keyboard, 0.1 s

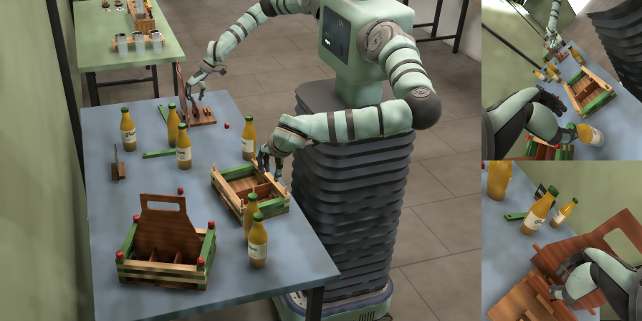R -182 916 1867, 0 100 0, -94 0 -34, 19, tips 12 24 104, 18 55 105, 4 55 106. L 73 776 1140, 0 100 0, 54 0 -84, 34, tips 13 -16 105, 18 -62 106, 4 -63 106. Base. Camera 1019, 0 54 84, 100 1 0

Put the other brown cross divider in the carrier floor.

R> a1 f2 w3 e1 x1
